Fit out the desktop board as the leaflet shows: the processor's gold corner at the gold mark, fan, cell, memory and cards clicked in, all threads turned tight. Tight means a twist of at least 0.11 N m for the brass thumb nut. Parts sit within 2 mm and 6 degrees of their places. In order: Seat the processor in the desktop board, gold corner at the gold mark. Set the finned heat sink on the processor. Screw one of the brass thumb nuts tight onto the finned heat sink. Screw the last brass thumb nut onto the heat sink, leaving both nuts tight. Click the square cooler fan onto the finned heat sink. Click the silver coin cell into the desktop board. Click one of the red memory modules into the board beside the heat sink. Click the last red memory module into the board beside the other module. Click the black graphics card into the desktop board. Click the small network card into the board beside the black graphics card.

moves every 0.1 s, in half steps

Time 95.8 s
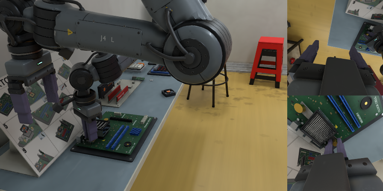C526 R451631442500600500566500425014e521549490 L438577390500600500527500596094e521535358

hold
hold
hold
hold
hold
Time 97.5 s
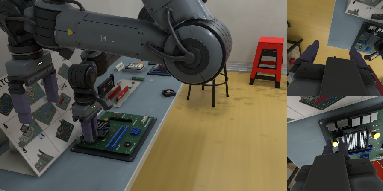C526 R451631442499600500527500596020e508549505 L438577390500600500527500596094e521535358

R500500500500390500500e450494517
R500500500500390500500
R500502502500390498500
R500500498500390498500
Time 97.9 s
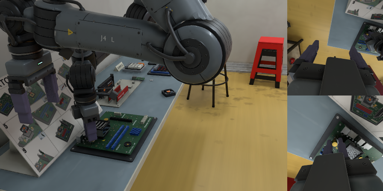C526 R451631442499600500455500589020e497547509 L438577390500600500527500596094e521535358

R500500498500390500500e430480514
R500500500500390500500
R500500502500390498500
R500500500500390498500
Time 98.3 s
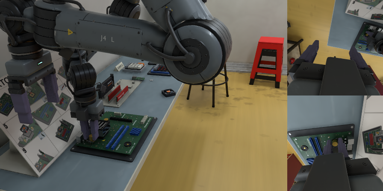C526 R451631442500600500401500514020e482542512 L438577390500600500527500596094e521535358

R500500500500390498500
R500500500500390500500
R500498498500390500500
R500498498500390500500
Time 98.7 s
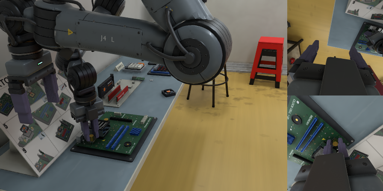C526 R451631442500600500424500436020e468535512 L438577390500600500527500596094e521535358

R498500500500390500500
R500500500500390498500e442460485
R500500500500390498500
R500500498500390500500
